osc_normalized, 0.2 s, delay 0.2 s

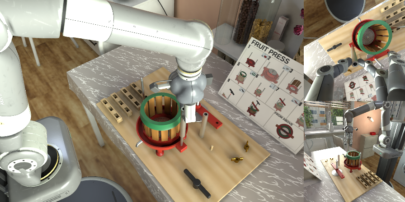R 529 -79 302, 4 8 -100, 31 95 9, 12, tips 0 -18 175, 30 103 173, 0 18 177, -30 109 170. Camera 265 -472 899, 24 60 -76, 90 -42 -5

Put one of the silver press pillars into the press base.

[0.003, -0.001, -0.138, 0.000, 0.000, 0.000, 1.00, 0.000, 0.000, 0.000, 0.000, 0.000, 0.000, 0.000, 0.000, 0.000, 0.000, 0.000, 0.000]
